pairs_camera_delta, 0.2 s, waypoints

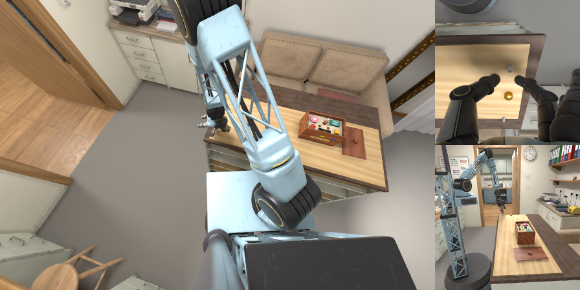R 10 -104 1026, 8 25 97, -93 -33 16, 29, tips 0 -27 176, 30 125 157, 0 25 178, -30 124 157. Camera 952, 0 -43 -90

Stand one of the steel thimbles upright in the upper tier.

position x=-7 y=+1 z=+3 rotation rx=+0.2 ry=-0.2 rz=+0.2 grip=-1 thumb thumb_x=+0 thumb_y=+0 thumb_z=+0 index index_x=+0 index_y=-1 index_z=+1 middle middle_x=+0 middle_y=+1 middle_z=+0 ring ring_x=+0 ring_y=+1 ring_z=+0
